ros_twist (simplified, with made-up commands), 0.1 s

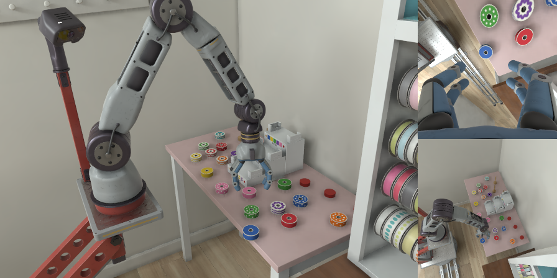R 626 -149 196, -7 -14 -99, 89 -45 0, 76, tips 18 -46 147, 18 45 147, -18 45 147, -18 -46 147. Base. Camera 84 -997 856, 38 81 -44, 89 -45 -6

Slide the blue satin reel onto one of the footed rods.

twist: {linear: {x: 0.004, y: -0.001, z: -0.094}, angular: {x: 0.00, y: 0.00, z: 0.00}}
gripper: {position: 0.076}
thumb: {thumb_x: 0.000, thumb_y: 0.000, thumb_z: 0.000}
index: {index_x: 0.000, index_y: 0.000, index_z: 0.000}
middle: {middle_x: 0.000, middle_y: 0.000, middle_z: 0.000}
ring: {ring_x: 0.000, ring_y: 0.000, ring_z: 0.000}
cmd_vel: {linear: {x: 0.000, y: 0.000}, angular: {z: 0.00}}
